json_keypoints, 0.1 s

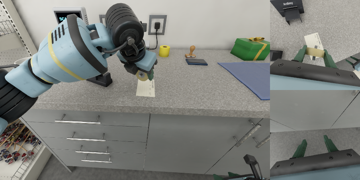R 414 -358 634, 50 8 -86, 16 -99 0, 58. L 617 -6 996, 51 -24 -83, -53 -85 -8, 55. Head 3 38. Camera 231 5 1219, 79 4 -62, 5 -100 0
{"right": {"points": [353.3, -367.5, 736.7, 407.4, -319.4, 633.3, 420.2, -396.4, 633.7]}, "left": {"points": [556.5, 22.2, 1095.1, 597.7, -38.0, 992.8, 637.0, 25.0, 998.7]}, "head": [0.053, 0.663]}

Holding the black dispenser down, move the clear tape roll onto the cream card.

{"right": {"points": [353.2, -367.8, 736.6, 407.4, -319.6, 633.3, 420.2, -396.6, 633.7]}, "left": {"points": [578.2, 10.3, 1070.1, 626.7, -48.4, 971.9, 655.8, 9.4, 973.0]}, "head": [0.054, 0.665]}
